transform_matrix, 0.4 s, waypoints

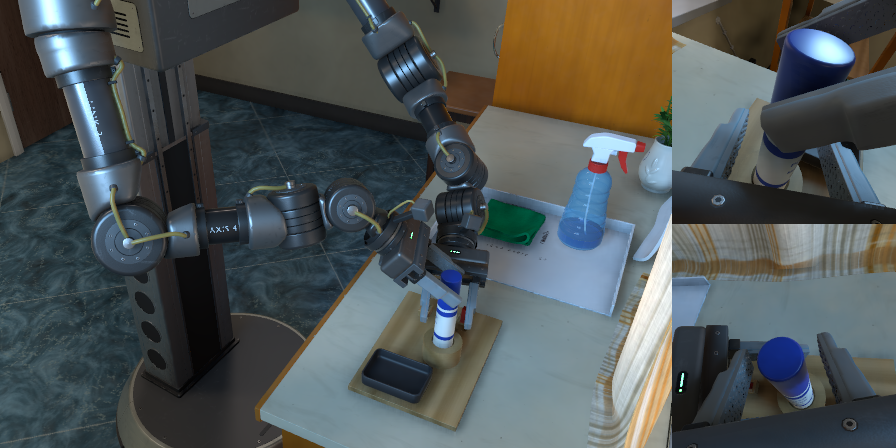R 578 -60 165, 75 28 -60, 36 -93 0, 55. L 576 -68 104, 31 -87 -37, -94 -34 0, 58. Base. Camera 846 -817 827, -44 69 -57, 84 54 0
right matrix: 0.564 0.356 0.745 0.578 0.214 -0.935 0.284 -0.060 0.798 -0.001 -0.603 0.165; gripper: 0.055
left matrix: 0.127 -0.942 0.312 0.576 -0.350 -0.337 -0.874 -0.068 0.928 0.002 -0.373 0.104; gripper: 0.058
base: 0.000 0.000 0.000

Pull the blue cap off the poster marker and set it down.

right matrix: 0.564 0.356 0.745 0.578 0.215 -0.934 0.284 -0.060 0.798 0.000 -0.603 0.165; gripper: 0.015
left matrix: 0.129 -0.941 0.314 0.576 -0.352 -0.339 -0.872 -0.068 0.927 0.002 -0.375 0.103; gripper: 0.018
